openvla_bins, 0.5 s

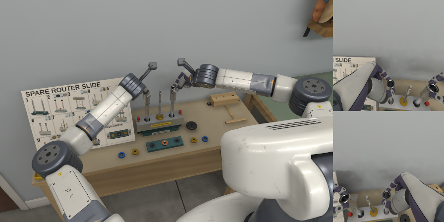R 34 -99 1029, -58 52 62, 14 -68 71, 12, tips 15 27 124, 15 64 125, 7 45 62, -10 43 56, -22 42 51. L -88 -80 1004, 41 36 84, 61 57 -55, 12, tips 16 -27 124, 15 -64 126, 7 -45 63, -10 -43 56, -22 -42 51. Base. Camera 890, 4 -72 -70

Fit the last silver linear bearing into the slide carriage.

126 172 171 128 128 128 0 128 128 128 128 128 128 128 128 128 128 128 128 128 128 128 126 172 171 128 128 128 0 127 128 128 128 128 128 128 128 128 128 128 128 128 128 128 128 128 128
